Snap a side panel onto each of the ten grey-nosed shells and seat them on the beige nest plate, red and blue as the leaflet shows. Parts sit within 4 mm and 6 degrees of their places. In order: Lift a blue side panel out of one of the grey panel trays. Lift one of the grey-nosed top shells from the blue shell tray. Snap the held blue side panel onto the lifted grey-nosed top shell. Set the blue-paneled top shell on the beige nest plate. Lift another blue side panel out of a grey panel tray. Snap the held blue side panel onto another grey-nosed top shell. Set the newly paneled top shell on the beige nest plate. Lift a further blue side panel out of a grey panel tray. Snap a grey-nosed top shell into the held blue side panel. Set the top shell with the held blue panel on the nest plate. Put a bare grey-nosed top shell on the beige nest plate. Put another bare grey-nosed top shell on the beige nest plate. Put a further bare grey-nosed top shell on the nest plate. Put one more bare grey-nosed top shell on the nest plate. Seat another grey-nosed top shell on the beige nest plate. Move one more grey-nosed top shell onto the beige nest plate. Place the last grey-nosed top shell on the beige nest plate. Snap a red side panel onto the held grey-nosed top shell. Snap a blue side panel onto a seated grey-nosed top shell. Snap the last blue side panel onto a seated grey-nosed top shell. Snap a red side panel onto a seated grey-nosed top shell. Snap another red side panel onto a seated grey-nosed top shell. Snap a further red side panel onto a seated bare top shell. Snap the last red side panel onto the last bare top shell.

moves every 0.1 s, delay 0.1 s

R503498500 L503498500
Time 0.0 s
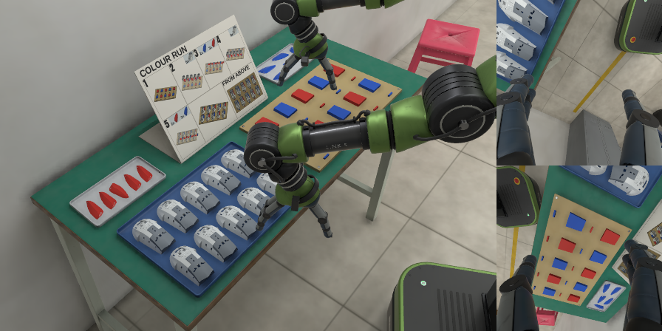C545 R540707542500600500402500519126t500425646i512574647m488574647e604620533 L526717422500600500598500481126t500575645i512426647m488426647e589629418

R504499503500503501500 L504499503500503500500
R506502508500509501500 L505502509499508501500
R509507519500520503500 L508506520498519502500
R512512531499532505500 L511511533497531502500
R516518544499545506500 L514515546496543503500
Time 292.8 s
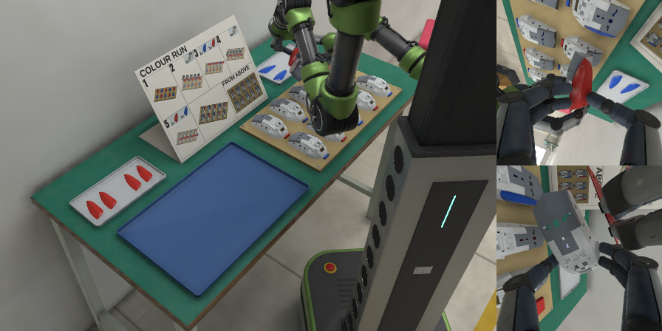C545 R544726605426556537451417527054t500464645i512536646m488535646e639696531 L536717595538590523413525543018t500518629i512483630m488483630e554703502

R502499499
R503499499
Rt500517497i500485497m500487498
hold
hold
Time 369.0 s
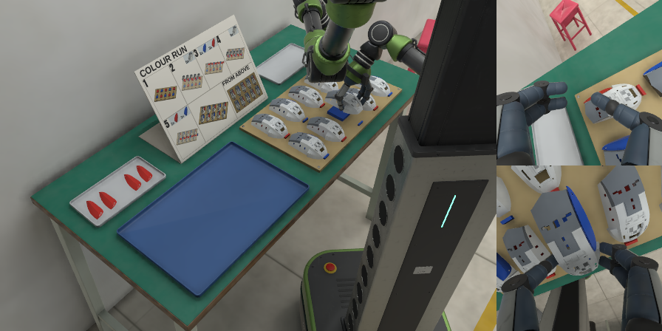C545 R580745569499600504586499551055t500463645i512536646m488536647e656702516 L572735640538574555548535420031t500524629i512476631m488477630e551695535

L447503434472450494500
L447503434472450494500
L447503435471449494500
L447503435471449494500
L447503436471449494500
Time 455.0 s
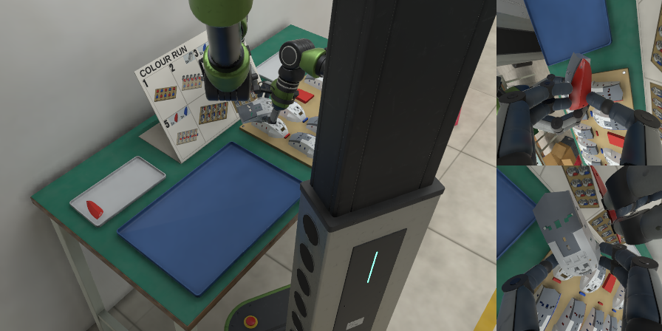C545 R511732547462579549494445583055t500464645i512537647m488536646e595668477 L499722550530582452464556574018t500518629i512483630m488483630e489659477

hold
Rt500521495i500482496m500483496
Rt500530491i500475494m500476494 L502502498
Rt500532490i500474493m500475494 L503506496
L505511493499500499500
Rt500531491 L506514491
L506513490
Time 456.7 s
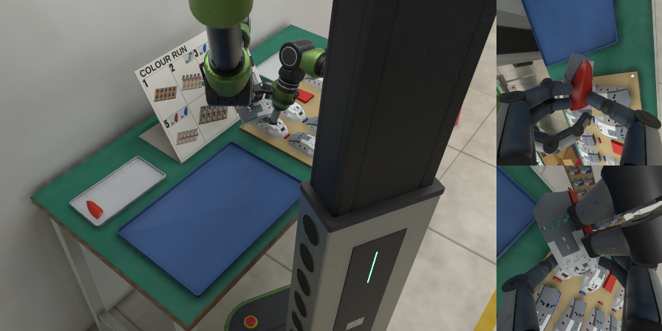C545 R511733546463579549493445583054t500464645i512536646m488535646e595668477 L501729546531582451465557574017t500518629i512483630m488483630e490660475

L499498501
hold
hold
hold
Rt500525494i500480496m500481496
Rt500522495i500482496m500483496 Lt500500499
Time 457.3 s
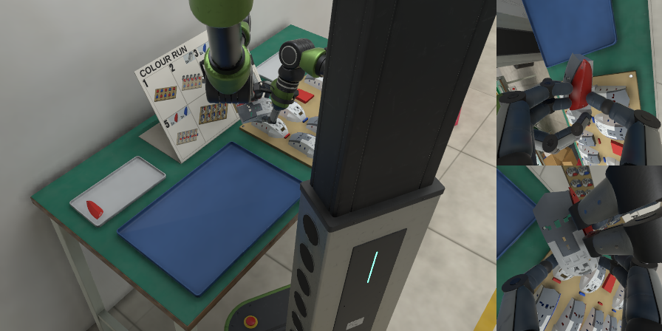C545 R511732547462579549494445583055t500464645i512536647m488535646e595668477 L501728547530581450465558574019t500519629i512482630m488482630e490659476

Rt500520496i500484497m500485497 Lt500502500i500498500m500498500
Rt500519496m500486497 Lt500503500i500497500m500497500
Rt500518497i500485497 Lt500505500i500495500m500495500
Lt500505500i500495500m500495500
Rt500517497m500486498
hold
L499497500
L498493503
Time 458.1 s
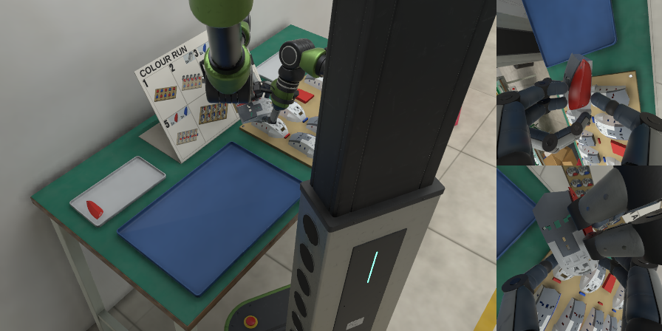C545 R511732547462579549494445583055t500463645i512536647m488535646e595668477 L501728547530581450465558574030t500524629i512477630m488477630e490659476

R501500500500501500500 L495488506500498501500
R503500502499502500500 L490484509499494501500
R507501507497506500500 L485484508499486501500
R513503514494510500500 L480488503498475502500
R519505521491516500500 L476497495497464503500
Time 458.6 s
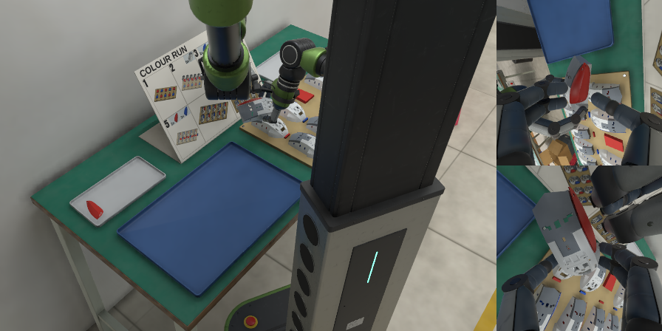C545 R513733549465580548498448585055t500463645i512536647m488535646e594668477 L497723550535581454456558568030t500524629i512477630m488477630e488658478

R525506528488520500500 L472506487496453504500t500500501
R529507532486524500500 L471512481495446504500
R532508535485525500500 L471516478495442504500
R533509536485526500500 L471517477494440504500
R533509536485527500500 L472518476494440504500
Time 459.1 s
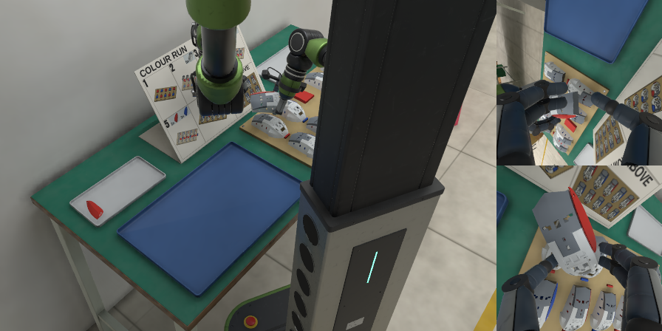C545 R524736561478588541524464590055t500463645i512536647m488535646e589668483 L487727544555581481421558519030t500524630i512477630m488477630e484663466

R533509536484527500500 L472518476494440505500
R533508537484527500500 L473518476494440505500
R534508537484526499500 L473518476494440505500
R534508537484527499500 L473518476495440505500
R534509537484527499500 L474518477495440505500
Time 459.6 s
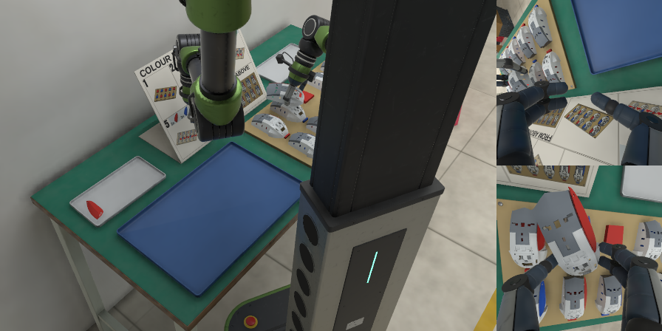C545 R537740575492596527555482581055t500463645i512536647m488535646e584666497 L476734536550584519430552451030t500524630i512477630m488477630e485666451

R534509537485527500500 L474518477494440505500
R533508536485525500500i500486497m500487497 L471517475493439503500
R531508533486524500500 L467515472492439501500
R526506528488520500500t500517497 L461514466491439498500
R520504521491515499500 L455512460490439495500
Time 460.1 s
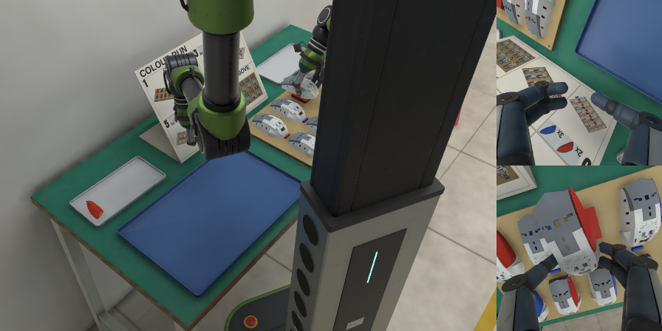C545 R549744589498600508580497561055t500463645i512536646m488535646e583661515 L464741527521589541489544411030t500524630i512477630m488477630e487668441

R513502513495510500500 L448510456490439492500
L444509452489439490500
L442509451489438488500
L441508450489438487500
L441508450489438487500
